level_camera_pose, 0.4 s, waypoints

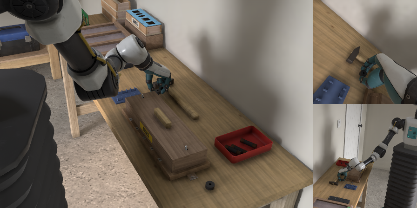R 13 674 1111, 0 100 0, 89 0 45, 17, tips 15 31 124, 24 63 126, 6 63 125, -10 40 59, -21 39 54. Base. Camera 1504, 1 55 83, 100 -1 0
R503668528500600500589500545017t500500500i500500500m500500500r500500500l500500500 B500500500

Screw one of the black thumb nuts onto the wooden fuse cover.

R502657527500600500582500558003t501504499i499496498m500501500r499503498l500501499
